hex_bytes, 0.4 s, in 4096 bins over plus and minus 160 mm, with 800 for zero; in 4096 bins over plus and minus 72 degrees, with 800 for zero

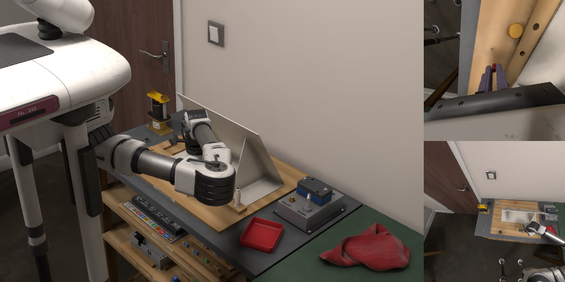R -42 949 1386, 0 100 0, 32 0 95, 10. Base. Camera 1018, 0 50 87, 100 0 0

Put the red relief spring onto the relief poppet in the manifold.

42270F5D87FB7FF775ECA800800800
